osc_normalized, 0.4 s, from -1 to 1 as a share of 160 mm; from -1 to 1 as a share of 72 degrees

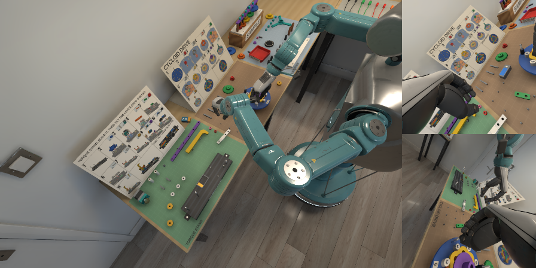R 477 140 116, 4 2 -100, 45 89 3, 4, tips 15 37 124, 24 55 125, 7 55 125. L 571 319 144, 0 1 -100, -95 30 0, 16, tips 15 -31 125, 24 -63 126, 7 -63 126. Base. Camera 283 739 916, 36 -33 -87, -83 -55 -13

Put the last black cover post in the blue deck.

[-0.001, 0.005, -0.035, 0.000, 0.000, 0.000, 1.00, 0.000, 0.000, 0.000, 0.000, 0.000, 0.000, 0.000, 0.000, 0.000, 0.000, 0.000, 0.000, 0.000, 0.000, 0.000, 0.66, 0.000, 0.000, 0.000, 0.000, 0.000, 0.000, 0.000, 0.000, 0.000, 0.000, 0.000, 0.000]
